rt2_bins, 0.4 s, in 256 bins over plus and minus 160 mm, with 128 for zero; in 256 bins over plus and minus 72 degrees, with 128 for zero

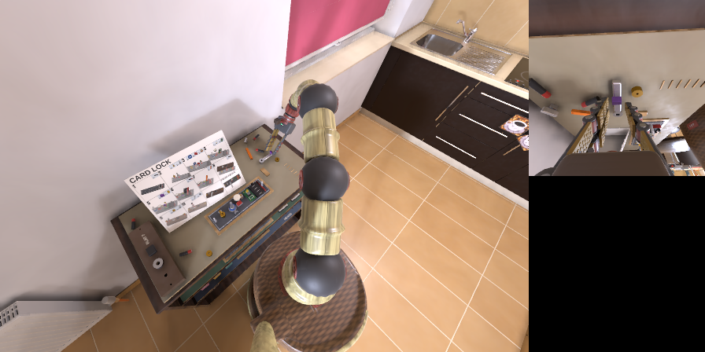R 633 -228 65, -12 55 -82, -98 -22 0, 33. Base. Camera 40 153 901, 47 -26 -84, -49 -87 0

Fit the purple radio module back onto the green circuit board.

0 127 131 128 101 122 128 192 128 128 128
